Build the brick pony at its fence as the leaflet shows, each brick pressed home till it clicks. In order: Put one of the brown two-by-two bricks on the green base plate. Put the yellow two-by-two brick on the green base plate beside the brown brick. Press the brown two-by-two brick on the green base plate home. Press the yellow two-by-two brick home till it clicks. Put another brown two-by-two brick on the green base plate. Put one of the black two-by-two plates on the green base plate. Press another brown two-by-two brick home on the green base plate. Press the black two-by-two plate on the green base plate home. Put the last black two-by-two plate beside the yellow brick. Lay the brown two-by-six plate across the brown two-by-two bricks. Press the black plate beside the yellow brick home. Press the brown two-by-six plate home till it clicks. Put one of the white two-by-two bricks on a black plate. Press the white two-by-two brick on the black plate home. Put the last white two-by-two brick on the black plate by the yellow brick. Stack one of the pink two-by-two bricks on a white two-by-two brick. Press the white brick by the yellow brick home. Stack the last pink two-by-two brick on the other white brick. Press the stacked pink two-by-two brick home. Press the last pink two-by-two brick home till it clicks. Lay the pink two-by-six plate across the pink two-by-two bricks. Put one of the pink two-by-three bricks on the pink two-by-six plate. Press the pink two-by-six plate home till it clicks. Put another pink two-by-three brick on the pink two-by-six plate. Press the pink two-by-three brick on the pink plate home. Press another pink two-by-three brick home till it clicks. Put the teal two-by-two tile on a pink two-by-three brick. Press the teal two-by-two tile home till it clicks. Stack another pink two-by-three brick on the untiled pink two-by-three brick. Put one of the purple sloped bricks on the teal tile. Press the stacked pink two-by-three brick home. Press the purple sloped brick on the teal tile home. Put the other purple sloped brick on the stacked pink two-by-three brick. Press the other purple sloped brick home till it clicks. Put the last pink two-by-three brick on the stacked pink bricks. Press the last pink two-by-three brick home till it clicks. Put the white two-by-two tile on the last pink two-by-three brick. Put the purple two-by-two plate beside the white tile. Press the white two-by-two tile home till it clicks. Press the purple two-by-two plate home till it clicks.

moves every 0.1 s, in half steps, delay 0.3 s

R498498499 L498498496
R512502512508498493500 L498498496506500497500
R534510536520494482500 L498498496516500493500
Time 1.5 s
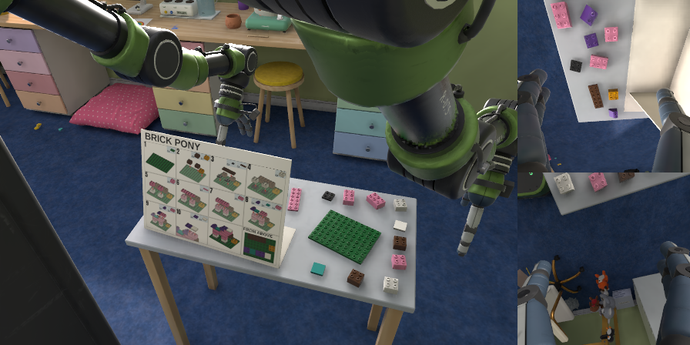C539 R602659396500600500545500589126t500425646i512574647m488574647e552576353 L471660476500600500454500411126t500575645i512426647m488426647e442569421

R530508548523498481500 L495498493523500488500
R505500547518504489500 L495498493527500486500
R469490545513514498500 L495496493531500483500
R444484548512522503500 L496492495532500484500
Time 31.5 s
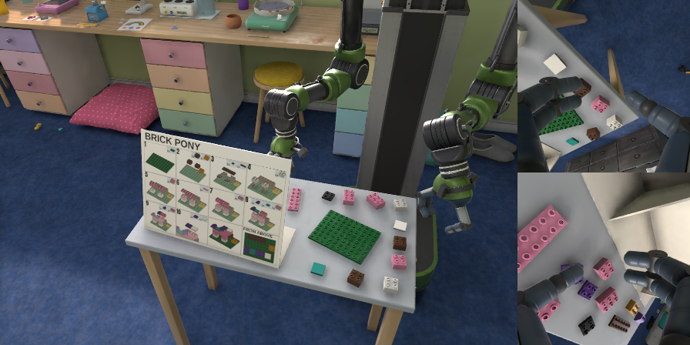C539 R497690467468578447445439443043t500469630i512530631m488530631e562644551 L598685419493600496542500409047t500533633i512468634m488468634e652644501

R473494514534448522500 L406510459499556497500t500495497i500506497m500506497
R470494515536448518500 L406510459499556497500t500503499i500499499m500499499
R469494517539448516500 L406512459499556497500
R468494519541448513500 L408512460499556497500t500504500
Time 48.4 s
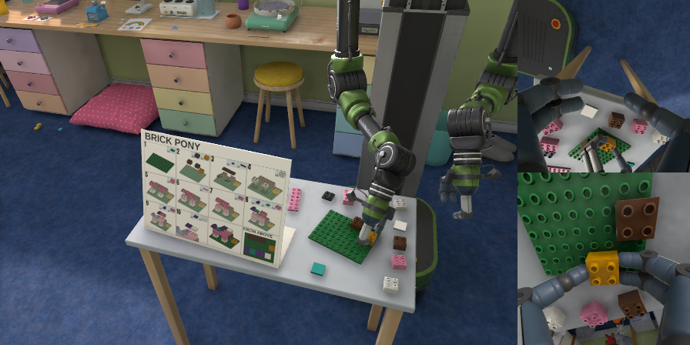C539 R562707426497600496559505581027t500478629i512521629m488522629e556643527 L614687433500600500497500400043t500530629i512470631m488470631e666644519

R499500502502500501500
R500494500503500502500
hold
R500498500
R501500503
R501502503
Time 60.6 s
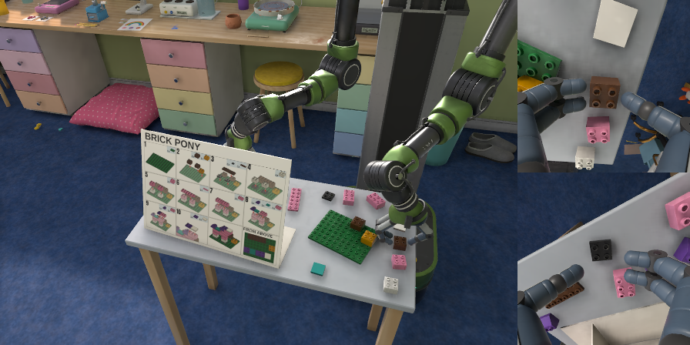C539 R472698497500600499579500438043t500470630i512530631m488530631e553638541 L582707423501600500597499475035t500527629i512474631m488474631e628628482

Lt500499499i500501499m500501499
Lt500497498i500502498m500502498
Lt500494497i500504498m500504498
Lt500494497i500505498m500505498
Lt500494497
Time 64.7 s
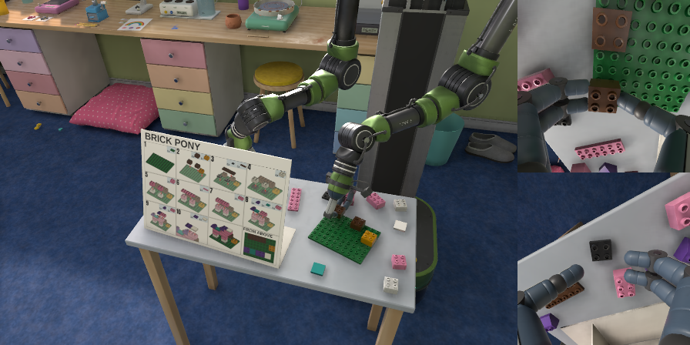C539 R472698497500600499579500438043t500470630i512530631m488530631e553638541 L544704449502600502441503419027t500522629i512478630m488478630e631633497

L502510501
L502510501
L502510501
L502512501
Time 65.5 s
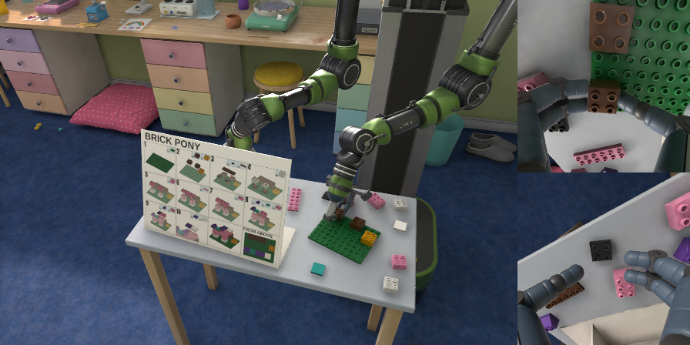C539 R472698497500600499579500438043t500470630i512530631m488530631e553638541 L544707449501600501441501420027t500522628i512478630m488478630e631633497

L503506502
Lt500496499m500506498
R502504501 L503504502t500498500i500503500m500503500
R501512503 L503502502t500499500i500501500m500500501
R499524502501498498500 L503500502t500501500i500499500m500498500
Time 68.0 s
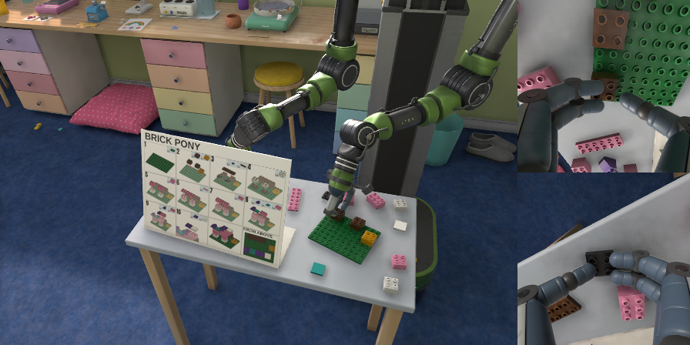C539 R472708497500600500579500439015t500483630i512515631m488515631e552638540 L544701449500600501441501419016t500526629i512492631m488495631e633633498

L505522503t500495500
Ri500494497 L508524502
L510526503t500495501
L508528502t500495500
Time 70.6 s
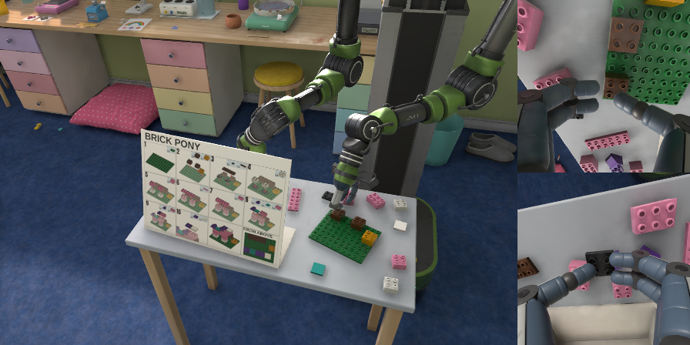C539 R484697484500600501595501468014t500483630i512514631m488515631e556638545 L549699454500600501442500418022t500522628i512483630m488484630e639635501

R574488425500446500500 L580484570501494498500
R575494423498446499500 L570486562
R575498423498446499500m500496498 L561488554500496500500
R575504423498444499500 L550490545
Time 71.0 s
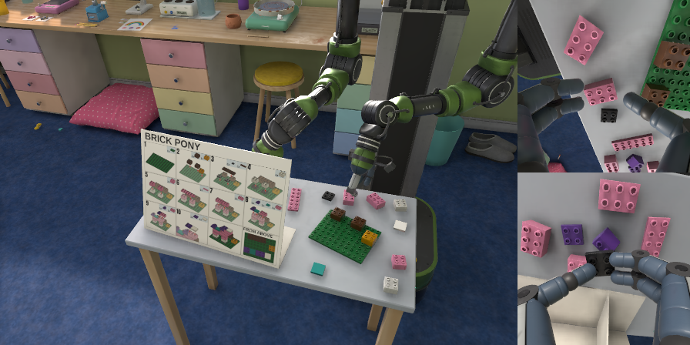C539 R496693472499600501600501499014t500483630i512514631m488515631e556638546 L562696466500600500445500417042t500530629i512471630m488471631e654638508

R574506425498444499500 L538492534500496500500
R574510425500446500500 L524494523
R574514425500446500500
R574520425498446499500
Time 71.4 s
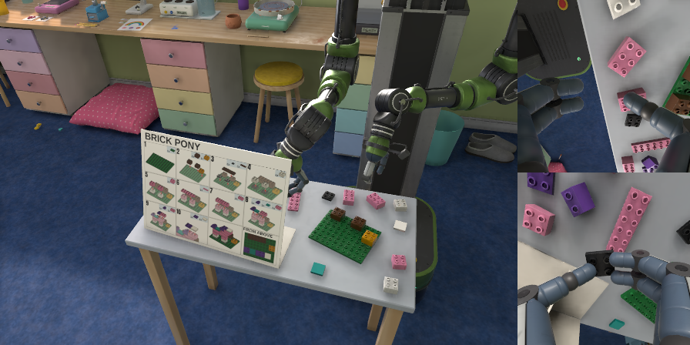C539 R509693458499600501595501530014t500483630i512514631m488515631e555638545 L573694475500600500447500415042t500530629i512471630m488471631e666638512

R571520426499446497500
R566524434499452497500
R558524441498458499500
R542532460498470499500 L502500501
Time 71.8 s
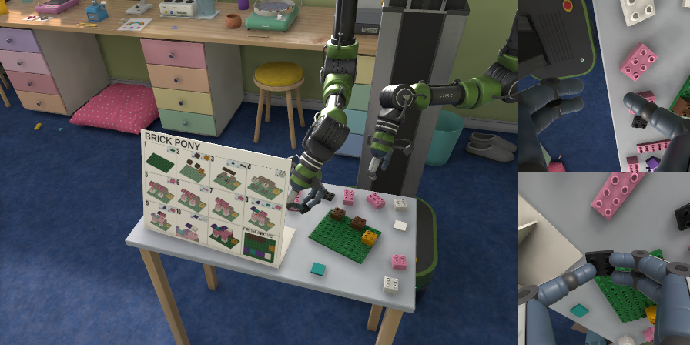C539 R521695445499600501581501559014t500483630i512514631m488515631e553638540 L576693478500600500448500414042t500530629i512471630m488471631e669637512

R527534474498480499500
R513526489
R505514496i500493496m500496499
hold
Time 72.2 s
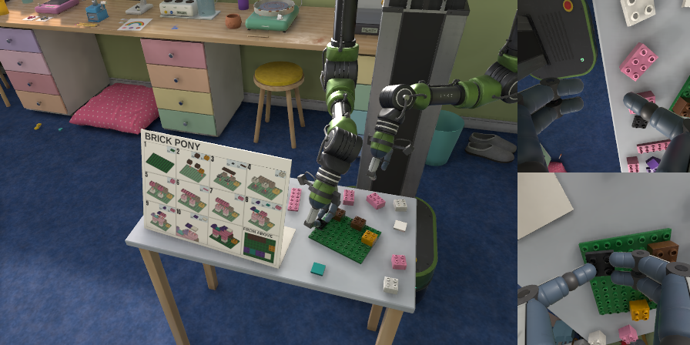C539 R531700435499600501563500577014t500483630i512514631m488515631e553638534 L576693478500600500448500415042t500530629i512471630m488471631e669637512

hold
hold
R504502505499500497500
R505506507
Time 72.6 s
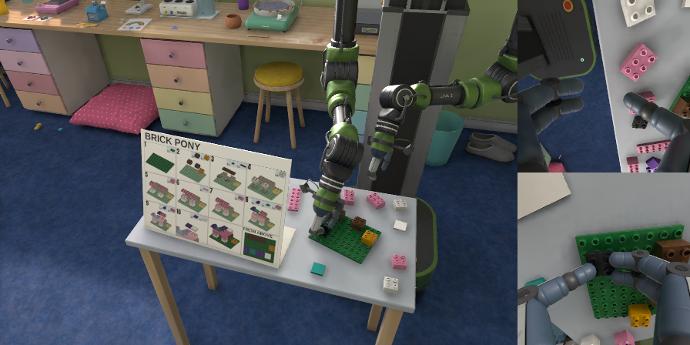C539 R532703433499600501560500580014t500483630i512514631m488515631e553637533 L576693478500600500448500415042t500530629i512471630m488471631e669637512

R505508507499498497500
R502510504
R502510501
R502510501
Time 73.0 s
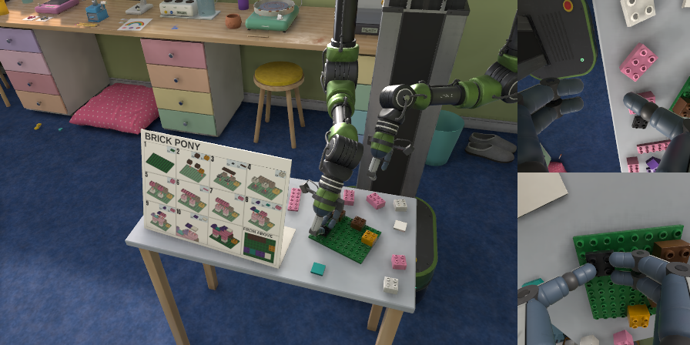C539 R533704434501600500560499580014t500483630i512514631m488515631e553638533 L576693478500600500448500415042t500530629i512471630m488471631e669637512

R502510501
R501512503
hold
R501510503
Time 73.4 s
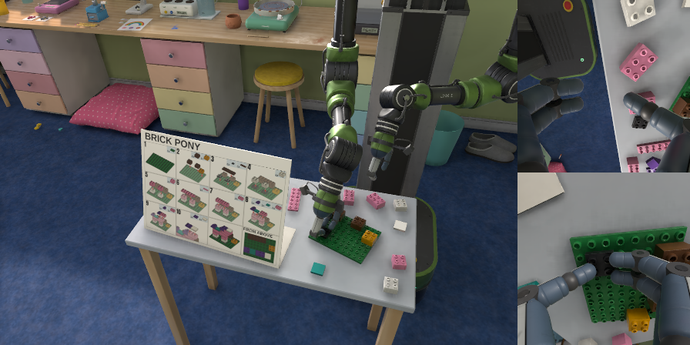C539 R533706434501600500559499580014t500483629i512514631m488515631e553638533 L576693478500600500448500415042t500530629i512471630m488471631e669637512

hold
hold
R501504503t500504499i500496499m500498500
R501500503t500500501i500499500m500499500
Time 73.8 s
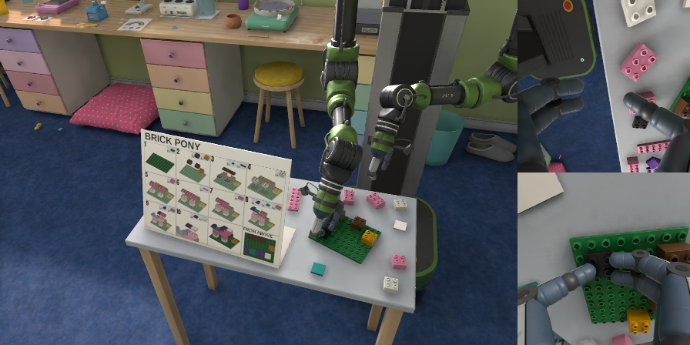C539 R533706434501600500559500580015t500483629i512514630m488514631e553637533 L576693478500600500448500415042t500530629i512471630m488471631e669637512

Rt500498500i500501500m500502500
R501498503t500497500i500503500m500503500
R501494503t500495500i500505500m500505500
R501488503t500504501i500496501m500495500
R500486500t500505500i500496500m500494499
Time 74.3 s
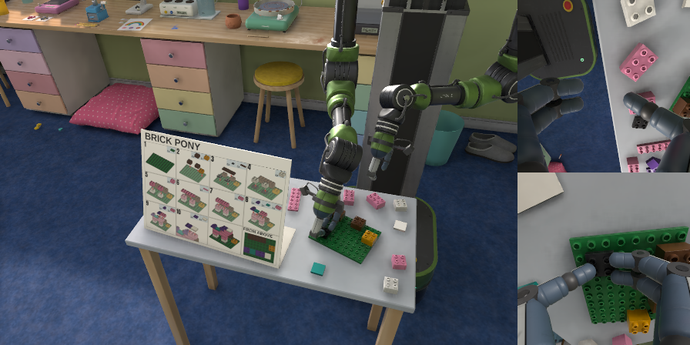C539 R533706434501600500559499580015t500483629i512514630m488515631e553638533 L576693478500600500448500415042t500530629i512471630m488471631e669637512

R499488497499500502500i500495500
R498492496t500505500i500495500m500495500
R498494496499498502500t500505500i500495500m500495500
Rt500505500i500495500m500495500
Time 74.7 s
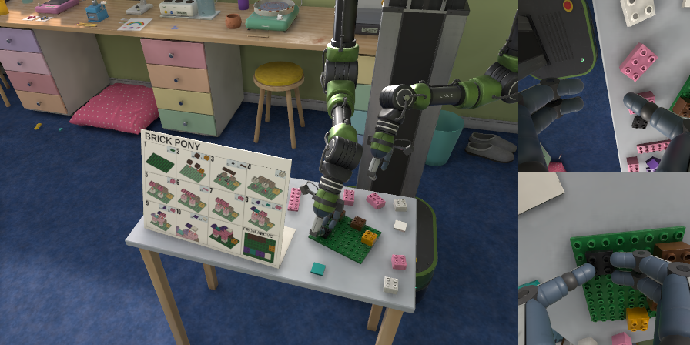C539 R533705434501600500559499580013t500483630i512514631m488513631e553638533 L576693478500600500448500415042t500530629i512471630m488471631e669637512

Rt500505500i500495500m500495500
R500500500t500505500i500495500
Rt500501500i500499500m500499500
Rt500503498i500498499m500497499
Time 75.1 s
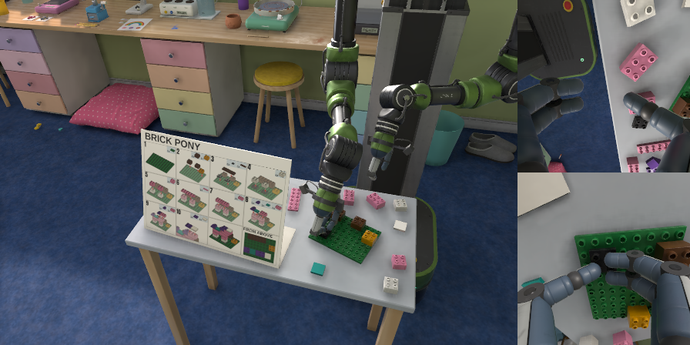C539 R533704433500600500559500581002t500489630i512509630m488508631e553638533 L576693478500600500448500415042t500530629i512471630m488471631e669637512

Rt500505497i500496498m500495498
R501502503t500506496m500495497
R501504503t500505497i500496498
R501510503t500501500i500499500m500499500
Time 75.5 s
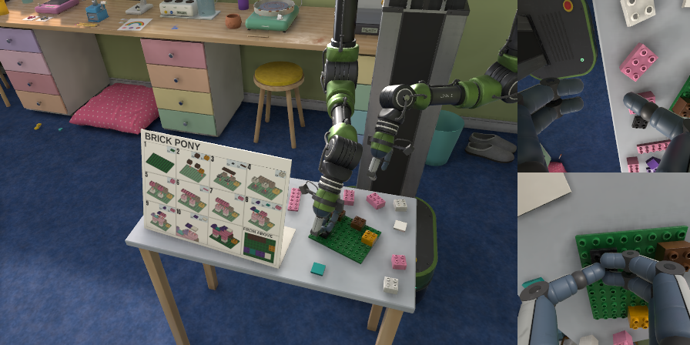C539 R532704433500600500559500581000t500493629i512505630m488504630e553637533 L576693478500600500448500415042t500530629i512471630m488471631e669637512

R501516503
R501520503
R501522505m500499500
R500528507t500502499i500498500m500498500
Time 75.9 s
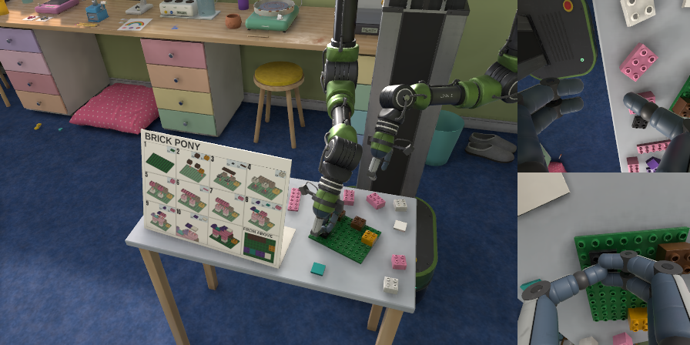C539 R532705433500600500559500581000t500495628i512503630m488503630e553637533 L576693478500600500448500415042t500530629i512471630m488471631e669637512

R500528507t500504498i500497499m500497499
R500528507m500497499
hold
hold
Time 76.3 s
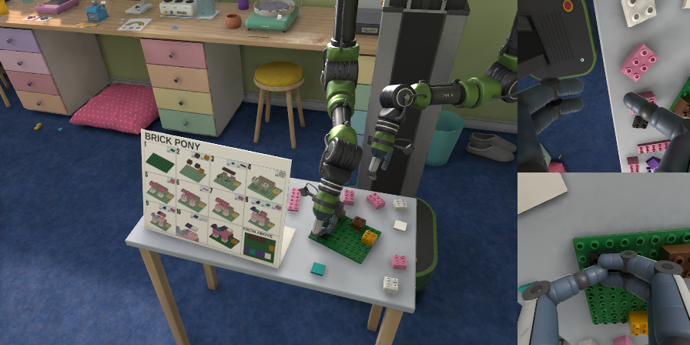C539 R533707434500600499559501581000t500495627i512503628m488502629e553637533 L576693478500600500448500415042t500530629i512471630m488471631e669637512

hold
R499504502
R498486499
R498474499
R496468502500502500500
R483470518499514502500t500496500i500504500m500505500
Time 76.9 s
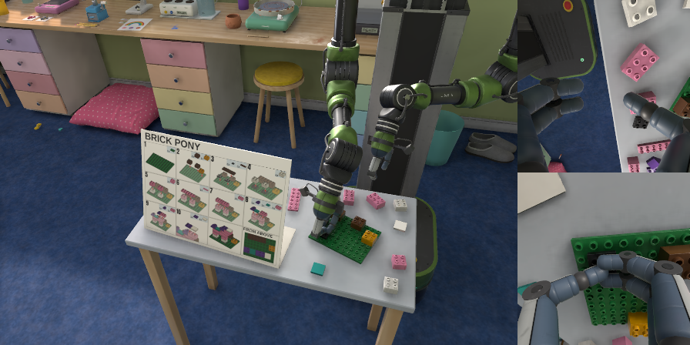C539 R533707434500600499559501581000t500496627i512502627m488502627e553637533 L576693478500600500448500415042t500530629i512471630m488471631e669637512

R465476535500526500500t500483502i500515502m500517502
R446480552500538500500t500479502i500520501m500523501
R432482560500546500500t500479501i500522501m500520501
R426482568500552500500m500514500
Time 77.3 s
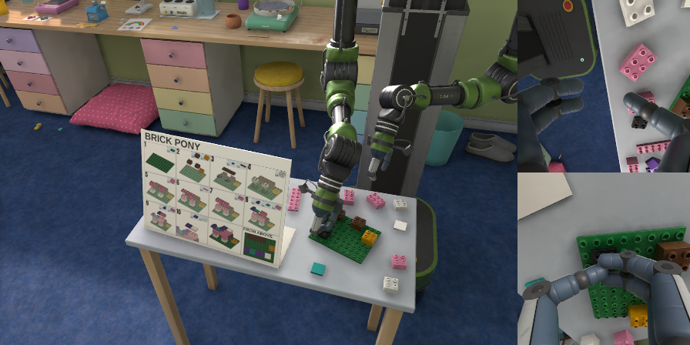C539 R532703434500600499560500580000t500495628i512503629m488503629e553638534 L576693478500600500448500415042t500530629i512471630m488471631e669637512

R423482568500554500500
R424480571502554501500
R424480571502554501500
R424480571502554501500
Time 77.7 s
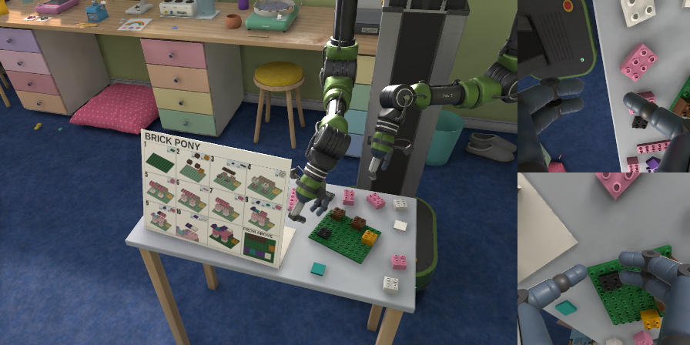C539 R521700443500600499578500563037t500472630i512526631m488526631e553638539 L576693478500600500448500415042t500530629i512471630m488471631e669637512

R422480570502554501500 L497500501
R422480570501554503500 L479498500
R424480571502554501500 L455498494
R424480571502554501500 L423496490
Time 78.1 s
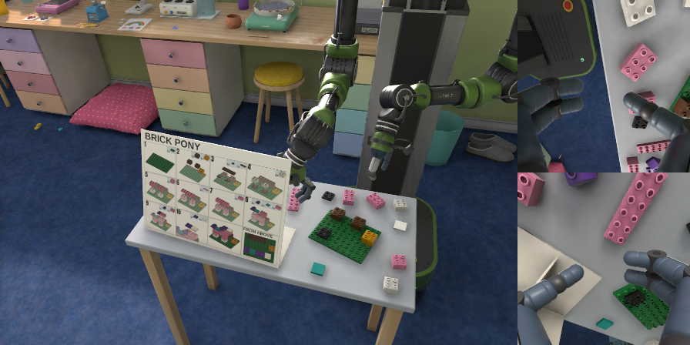C539 R508697455501600499594500535043t500470629i512529631m488530631e554638543 L576693478500600500448500415042t500530629i512471630m488471631e669637512

R424480571502554501500 L399498487
R424480571502554501500 L382496484
R424480571500554500500 L377498484
R422480570500552500500 L385502484
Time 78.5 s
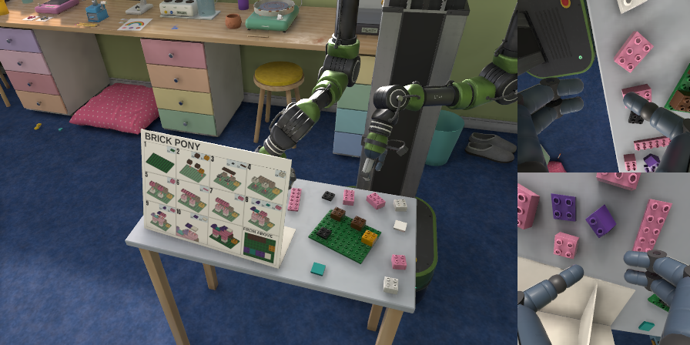C539 R495693467500600499600500504043t500470629i512529631m488530631e555638543 L570693477500600500448500415042t500530629i512471630m488471631e663638511

R425480569502552501500 L401510486
R432482565502548501500 L433522491
R441484558502544501500 L464532498
R452486546502534501500 L488526500
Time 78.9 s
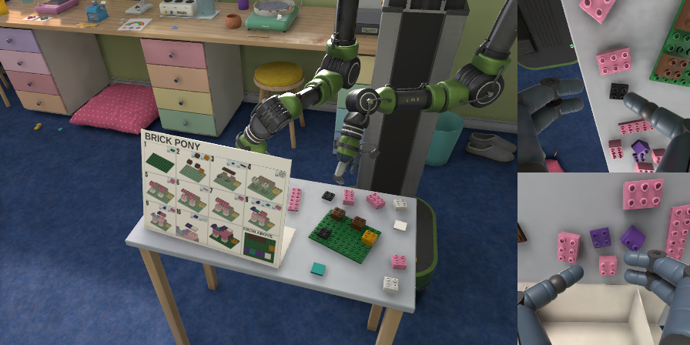C539 R481690478501600499596499473043t500470629i512529631m488530631e553638541 L549693474500600500448501414042t500530629i512471630m488471631e643636506

R465488535502526501500
R478490522501516503500
L502500501
hold
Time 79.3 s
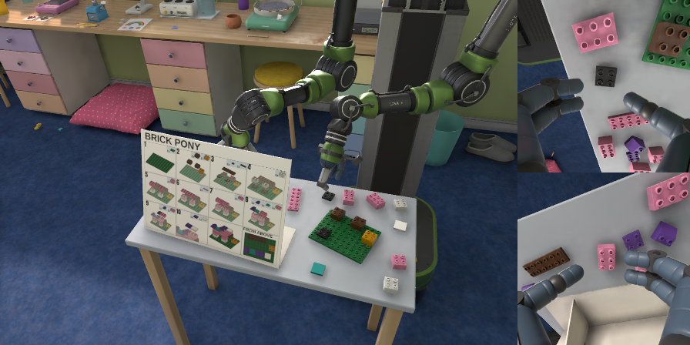C539 R471688488501600499586499449043t500470629i512529631m488530631e550638538 L541698473500600501448501415042t500530629i512471630m488471631e634634505

hold
hold
hold
hold
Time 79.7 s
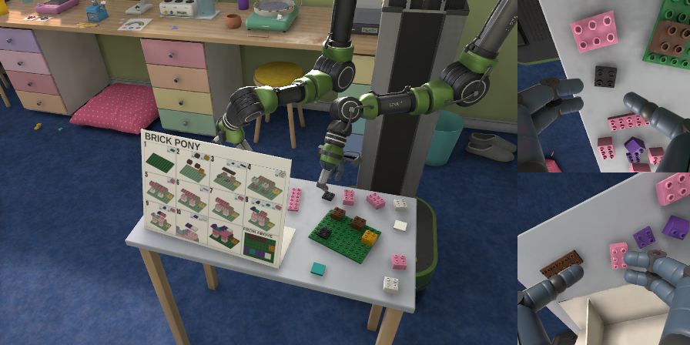C539 R467687491500600499582500443043t500470629i512529631m488530631e548638537 L540698473500600500448500415042t500530629i512471630m488471631e634634505

hold
R503498502
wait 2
R492492502500512500500 L502508501
R480486502500528500500 L503520499500502500500
R465478505500546500500 L503532499
R454474508500560500500 L501538498
R447474508500568500500 L500536500
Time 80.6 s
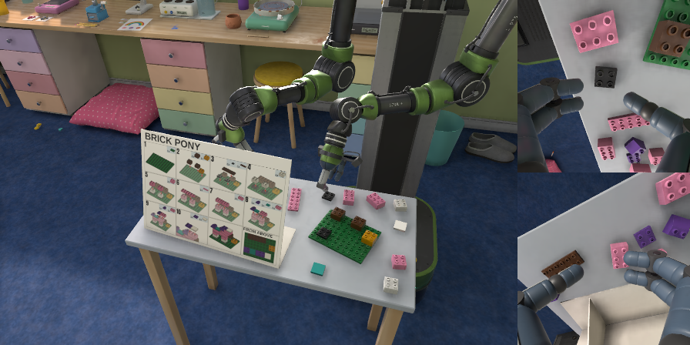C539 R467687491499600499580500440043t500470629i512529631m488530631e548638537 L540699473500600500448500415042t500530629i512471630m488471631e634634505

R442482508500574500500 L502530501t500496500i500504500m500504500
R442496508500574500500 L503524502t500495500i500505500m500505500
R441512510500574500500 L503520502t500495500i500505500m500505500
R441530510496572502500 Lt500495500i500505500m500505500
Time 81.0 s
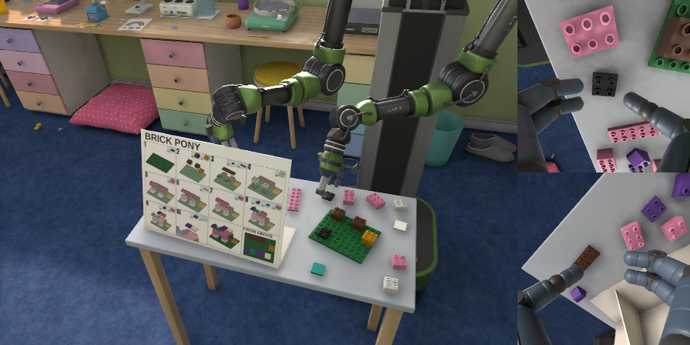C539 R459683492499600499555500417043t500470629i512529631m488530631e539636530 L540705472500600500447501415042t500530629i512471630m488471631e633634504

R441542510494568506500 L502506501t500495500i500505500m500505500
R449552507495562504500 Lt500495500i500505500m500505500
R459554506499554502500 Lt500495500i500505500m500505500
R474550505502540497500 Lt500495500i500505500m500505500
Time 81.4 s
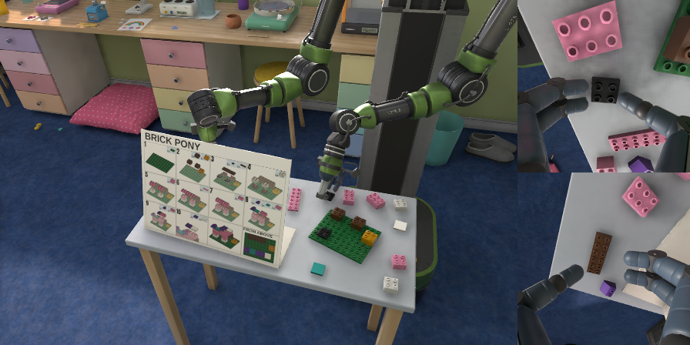C539 R449686493499600498515499401043t500470629i512529631m488530631e527632524 L540708473500600500447500415030t500524629i512477630m488477631e633634504

R486544504503524495500 Lt500495500i500505500m500505500
R496528502 Lt500495500i500505500m500505500
R502514501501504498500 Lt500499499i500501499m500501499
Lt500497498i500503499m500503499
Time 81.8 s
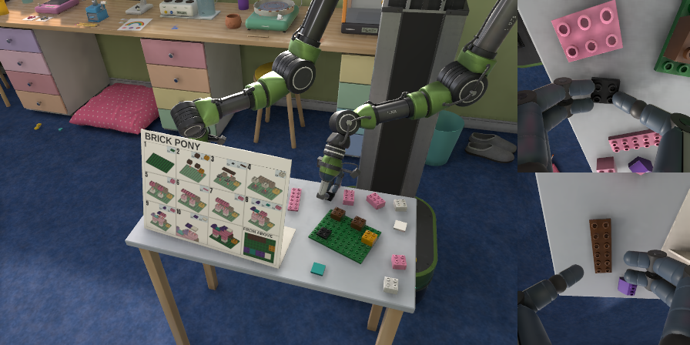C539 R442695494498600499486498401043t500470629i512529631m488530631e516627520 L540708473500600500447500415018t500518629i512483630m488483631e633634504

Lt500494497i500504498m500505498
Lt500494497m500505498
hold
Li500505498
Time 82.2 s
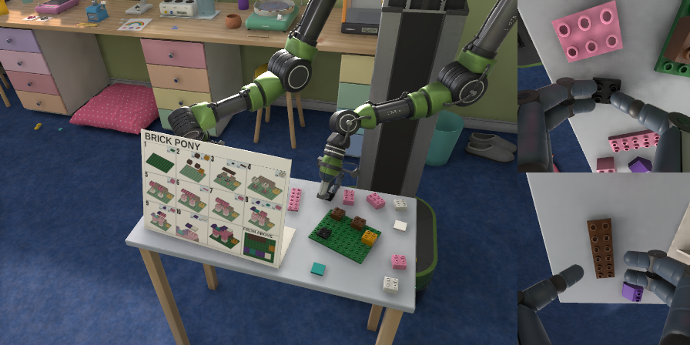C539 R441698494499600500483500401043t500470629i512529631m488530631e513626518 L540708472500600500447500415015t500516629i512484631m488484631e633634504

hold
L503488499
L502470497
L505450480
L507438448500502500500
L511436418
L512440396499504502500
L515452384499504502500
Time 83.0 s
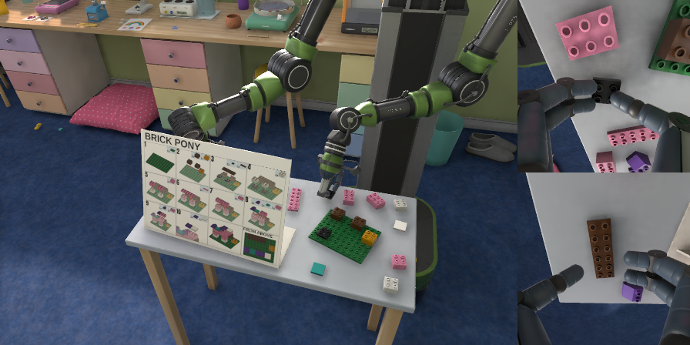C539 R441698494499600500483500401043t500470629i512529631m488530631e513626518 L541705471500600500447500415015t500516629i512484631m488484631e633634504

L516470377499504502500
L517490376499504502500
L517510376499504502500
L516528385497504501500
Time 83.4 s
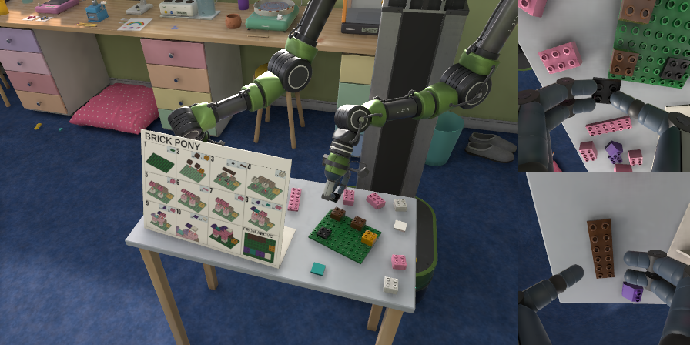C539 R441698494499600500483500401043t500470629i512529631m488530631e513626518 L542695456500600501446500416015t500516629i512484631m488484631e633634500

L515536400497504501500
L511540425
L508542454
L504534477
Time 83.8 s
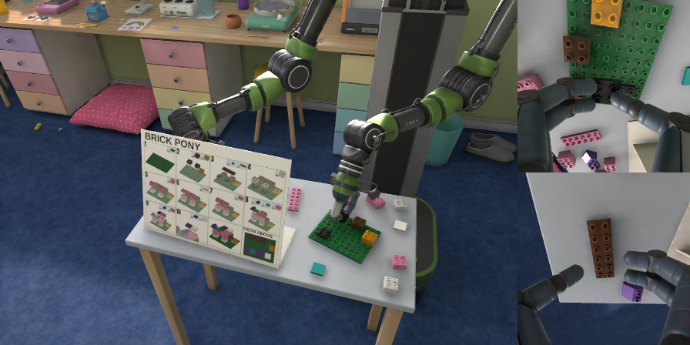C539 R441698494499600500483499401043t500470629i512529631m488530631e513626519 L545695435499600501444500417014t500516629i512484631m488484631e630631493

L504522493
hold
hold
hold
